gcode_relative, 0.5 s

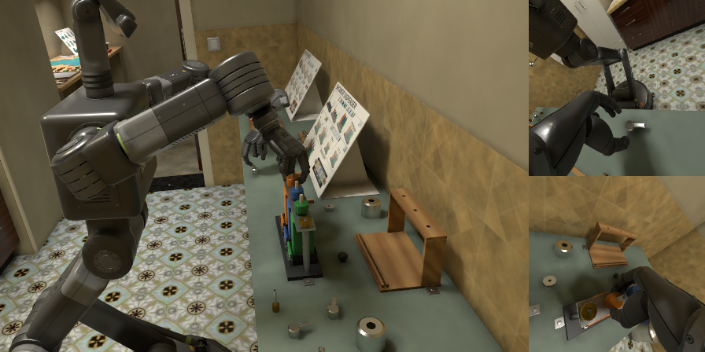R 440 21 984, 0 0 -100, 69 -72 0, 23, tips 9 29 123, 24 65 125, 8 68 125, -11 42 56, -22 42 51. L 362 410 877, 0 0 -100, 82 57 0, 46, tips 15 -17 124, 24 -77 126, 6 -77 125, -10 -40 66, -21 -39 60. Base. Camera 315 -964 1470, 5 90 -43, 99 -8 -7

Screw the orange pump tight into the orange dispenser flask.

T1 G91 G1 X-0.3 Y1.2 Z-0.9 A0.0 B-0.1 C1.4 S7.6
T1 M100 (thumb) 3.9 0.5 -0.4
T1 M100 (ring) -0.3 1.1 0.0
T2 G91 G1 X-0.3 Y-0.2 Z0.3 A0.0 B0.0 C0.0 S46.4
